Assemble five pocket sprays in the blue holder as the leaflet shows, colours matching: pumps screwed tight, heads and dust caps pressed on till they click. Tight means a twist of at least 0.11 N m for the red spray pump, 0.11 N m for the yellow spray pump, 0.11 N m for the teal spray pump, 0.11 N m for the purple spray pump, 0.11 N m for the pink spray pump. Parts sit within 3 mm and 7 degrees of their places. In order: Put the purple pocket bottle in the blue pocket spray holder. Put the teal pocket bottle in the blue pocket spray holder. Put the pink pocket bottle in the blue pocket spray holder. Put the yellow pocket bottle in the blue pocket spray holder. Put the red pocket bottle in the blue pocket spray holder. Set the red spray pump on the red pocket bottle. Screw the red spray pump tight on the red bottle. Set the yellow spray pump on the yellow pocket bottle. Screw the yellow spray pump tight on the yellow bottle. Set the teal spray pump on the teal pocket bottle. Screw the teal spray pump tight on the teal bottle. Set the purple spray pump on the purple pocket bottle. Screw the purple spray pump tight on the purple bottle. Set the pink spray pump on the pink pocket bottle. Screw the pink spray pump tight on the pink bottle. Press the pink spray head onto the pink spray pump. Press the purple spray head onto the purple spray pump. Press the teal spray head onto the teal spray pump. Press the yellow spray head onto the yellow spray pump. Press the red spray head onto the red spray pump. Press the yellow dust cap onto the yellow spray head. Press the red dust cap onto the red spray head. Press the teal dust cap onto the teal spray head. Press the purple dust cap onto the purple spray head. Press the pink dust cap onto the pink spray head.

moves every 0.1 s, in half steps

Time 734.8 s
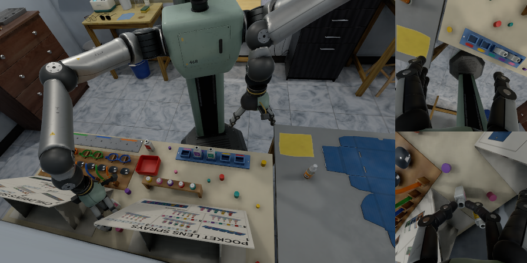C553 R396683306500600500558500419012t500484645i523602630m500514647r477601630e384589376 L538648364500600499401500490126t500576645i523426647m500426647r477426647e602554397

Rt500507497m500488495r500494505
R501488503i500494505r500494505
R502476504i500494505r500494505
R502468504i500493505r500493505
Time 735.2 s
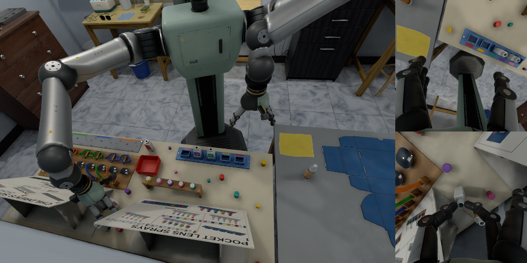C553 R397680306500600500558500419011t500484645i523594636m500513646r477594636e383588377 L538648364500600499401500490126t500576645i523426647m500426647r477426647e602554397

R502466504i500493505r500493504
R502472501i500493504r500493504
R502482501i500493504r500493504
Ri500494503r500493504
